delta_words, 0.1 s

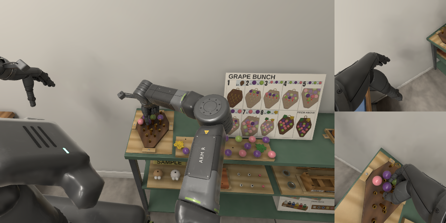R -107 653 620, -2 97 -24, 6 24 97, 19, tips 15 23 125, 15 69 125, 6 43 66, -10 41 60, -21 40 54. L -479 424 549, 0 100 0, -11 0 -99, 96, tips 15 12 123, 21 -106 124, 4 -106 125, -13 -107 122, -28 -104 102. Base. Camera 714, -2 70 72, 100 2 0

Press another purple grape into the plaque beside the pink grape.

R up 7 away 2 tipaway 1 open 2t500500500i500504501m500500500r500500500l501500500 L right 0 tipaway 0 B500500500
